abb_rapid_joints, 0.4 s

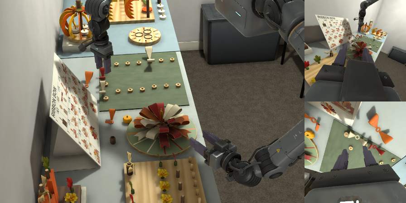R joints 88 50 -123 88 -56 0 -77, 474 -370 139, -1 0 -100, 43 -90 0, 46. L joints -5 76 -55 99 17 59 44, 317 283 221, 33 -95 -1, -95 -33 -1, 49. Torso joints 738. Base. Camera 838 1339 1255, -26 -76 -60, -94 34 -2
T_ROB_R: MoveAbsJ [87.6,50.3,-122.9,88.1,-55.7,-0.1,-77.1], vmax, fine, tool0;
T_ROB_R: g_MoveTo 46.1;
T_ROB_L: MoveAbsJ [-5.3,76.4,-54.7,98.8,17.1,59.2,43.7], vmax, fine, tool0;
T_ROB_L: g_MoveTo 49.0;
Set_torso [737.6];
Set_base [0.0,0.0,0.0];

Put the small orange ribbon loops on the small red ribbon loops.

T_ROB_R: MoveAbsJ [83.3,48.0,-125.7,66.0,-50.7,11.0,-119.3], vmax, fine, tool0;
T_ROB_L: MoveAbsJ [-5.4,76.6,-54.5,99.0,17.2,59.2,43.9], vmax, fine, tool0;
Set_torso [736.4];
Set_base [0.0,-0.1,0.0];
